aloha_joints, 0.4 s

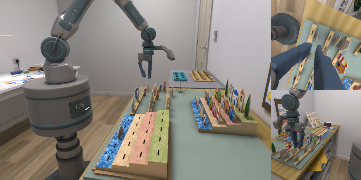R joints -40 30 111 -1 39 112, 418 324 109, 0 -1 -100, 95 32 0, 14. Torso joints 170. Base. Camera 822 -616 335, -45 85 -29, 89 46 -3
[-0.700, 0.529, 1.935, -0.014, 0.683, 1.958, 0.16, 0.170, 0.000, 0.000, 0.000]

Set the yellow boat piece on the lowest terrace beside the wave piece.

[-0.730, 0.578, 1.911, -0.001, 0.654, 1.978, 0.16, 0.170, 0.000, 0.000, 0.000]
